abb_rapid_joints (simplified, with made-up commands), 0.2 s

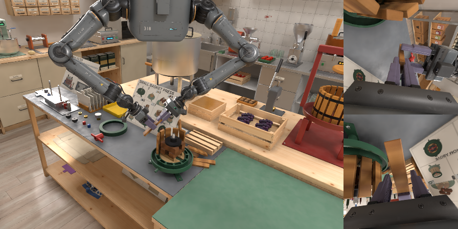R joints 35 50 -96 106 -18 -6 27, 249 -62 163, 0 70 -71, -100 0 0, 46. L joints 54 36 -119 109 -6 -14 -47, 249 -23 191, 0 -71 -70, 0 -70 71, 11. Torso joints 747. Base. Camera 1358 -256 817, -86 23 -46, 23 97 5
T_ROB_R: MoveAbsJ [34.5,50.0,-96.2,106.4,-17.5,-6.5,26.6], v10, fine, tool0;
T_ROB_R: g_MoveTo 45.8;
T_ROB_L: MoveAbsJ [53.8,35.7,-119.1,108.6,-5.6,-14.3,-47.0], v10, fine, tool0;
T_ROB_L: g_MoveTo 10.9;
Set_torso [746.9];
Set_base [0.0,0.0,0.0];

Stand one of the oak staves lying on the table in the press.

T_ROB_R: MoveAbsJ [34.9,51.7,-96.0,107.9,-18.0,-6.1,26.7], v40, fine, tool0;
T_ROB_L: MoveAbsJ [54.6,36.1,-119.2,108.5,-7.3,-14.9,-46.3], v20, fine, tool0;
T_ROB_L: g_MoveTo 6.0;
Set_base [0.0,-0.2,0.0];
